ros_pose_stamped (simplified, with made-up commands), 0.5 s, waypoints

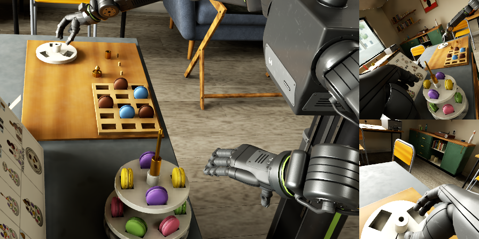R 616 -576 64, 43 26 -87, 52 -86 0, 35, tips 13 16 104, 20 63 105, 5 63 105, -8 34 55, -18 33 50. L 336 375 298, -3 -36 -93, -66 71 -25, 81, tips 13 10 103, 18 -89 104, 3 -90 105, -11 -90 102, -24 -88 86. Base. Camera 616 906 804, -24 -79 -57, -97 19 14
right_pose: {position: {x: 0.6159, y: -0.5761, z: 0.0635}, orientation: {x: -0.930, y: -0.260, z: -0.249, w: 0.069}}
right_gripper: {position: 0.0351}
right_thumb: {thumb_x: 0.0126, thumb_y: 0.0157, thumb_z: 0.1044}
right_index: {index_x: 0.0200, index_y: 0.0633, index_z: 0.1054}
right_middle: {middle_x: 0.0055, middle_y: 0.0634, middle_z: 0.1050}
right_ring: {ring_x: -0.0082, ring_y: 0.0336, ring_z: 0.0551}
right_little: {little_x: -0.0179, little_y: 0.0327, little_z: 0.0503}
left_pose: {position: {x: 0.3364, y: 0.3747, z: 0.2981}, orientation: {x: 0.345, y: -0.921, z: 0.165, w: 0.079}}
left_gripper: {position: 0.0806}
left_thumb: {thumb_x: 0.0126, thumb_y: 0.0104, thumb_z: 0.1033}
left_index: {index_x: 0.0177, index_y: -0.0890, index_z: 0.1042}
left_middle: {middle_x: 0.0033, middle_y: -0.0895, middle_z: 0.1052}
left_ring: {ring_x: -0.0105, ring_y: -0.0901, ring_z: 0.1021}
left_little: {little_x: -0.0236, little_y: -0.0879, little_z: 0.0857}
base: {forward: 0.0000, left: 0.0000, turn_left: 0.000}

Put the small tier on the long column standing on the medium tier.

right_pose: {position: {x: 0.6374, y: -0.5635, z: 0.0427}, orientation: {x: -0.932, y: -0.256, z: -0.249, w: 0.069}}
right_gripper: {position: 0.0357}
right_thumb: {thumb_x: 0.0126, thumb_y: 0.0148, thumb_z: 0.1046}
right_index: {index_x: 0.0200, index_y: 0.0635, index_z: 0.1054}
right_middle: {middle_x: 0.0054, middle_y: 0.0642, middle_z: 0.1051}
right_little: {little_x: -0.0177, little_y: 0.0327, little_z: 0.0506}
left_pose: {position: {x: 0.3367, y: 0.3748, z: 0.2980}, orientation: {x: 0.345, y: -0.921, z: 0.165, w: 0.079}}
base: {forward: 0.0001, left: 0.0001, turn_left: 0.000}
